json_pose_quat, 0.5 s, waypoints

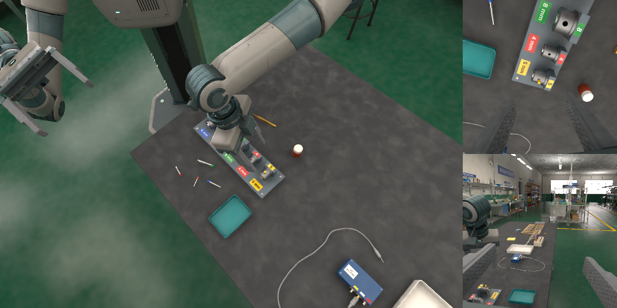R 573 -49 364, 65 76 -7, 75 -65 -14, 128. L 619 353 166, 12 32 -94, -94 35 0, 70. Camera 891 339 793, -40 -7 -91, 1 100 -8
{"right": {"position": [0.573, -0.049, 0.364], "rotation": [0.327, -0.684, -0.261, -0.597], "gripper": 0.128}, "left": {"position": [0.619, 0.353, 0.166], "rotation": [0.144, -0.562, 0.808, 0.100], "gripper": 0.070}}

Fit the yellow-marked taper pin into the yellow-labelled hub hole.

{"done": true}
